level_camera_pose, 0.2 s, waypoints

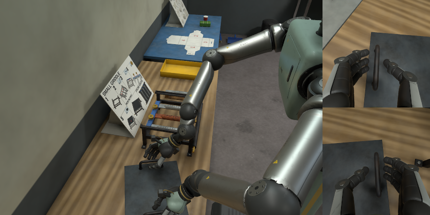R -53 883 725, -66 74 -8, -12 -1 99, 34, tips 0 -27 145, 23 26 147, 0 25 147, -23 24 147. L -23 884 478, -66 75 -8, -12 0 99, 34, tips 0 26 145, 23 -25 147, 0 -25 147, -23 -24 147. Base. Camera 933, 0 62 79, 100 1 0
R487721431434574492488499599034t500500500i500500500m500500500r500500500 L494721370434575492488500599034t500500500i500500500m500500500r500500500 B500500500

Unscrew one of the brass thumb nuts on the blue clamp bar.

R489711432434574492488499599034i500499500 L496712371434575492488500599034t500501499
